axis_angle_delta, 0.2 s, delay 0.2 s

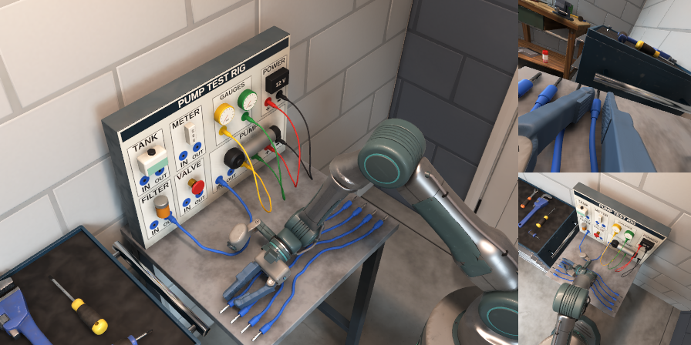R 510 378 902, 4 95 -32, 99 -1 10, 18. Base. Camera -77 804 2057, 53 -47 -71, -67 -75 0

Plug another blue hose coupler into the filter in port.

position: 0.0 0.0 -0.5
base: 0.0 0.0 0.0
